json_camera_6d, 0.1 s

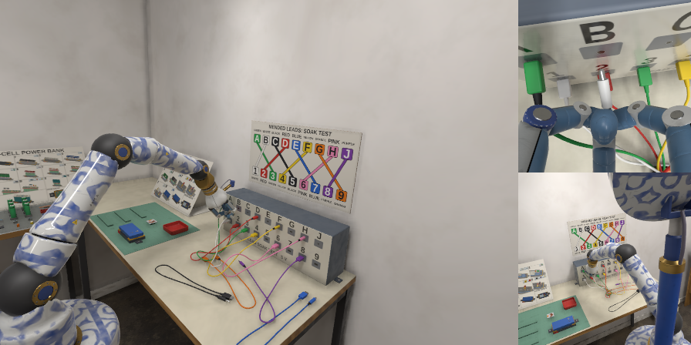R -129 185 1115, 36 77 52, 17 50 -85, 9, tips 0 -4 132, 7 9 132, 19 -11 104. Base. Camera 561, 6 -97 -24
{"arm": {"position": [-0.129, 0.185, 1.115], "rotation": [0.916, -0.398, -0.049, 0.169, 0.496, -0.852], "gripper": 0.009, "thumb": [0.000, -0.004, 0.132], "index": [0.007, 0.009, 0.132], "middle": [0.019, -0.011, 0.104]}, "base": [0.000, 0.000, 0.000]}

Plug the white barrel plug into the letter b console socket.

{"arm": {"position": [-0.123, 0.189, 1.119], "rotation": [0.916, -0.398, -0.049, 0.170, 0.495, -0.852], "gripper": 0.000, "thumb": [0.000, 0.004, 0.126], "index": [-0.003, -0.002, 0.121], "middle": [0.019, -0.011, 0.104]}, "base": [0.000, 0.000, 0.000]}
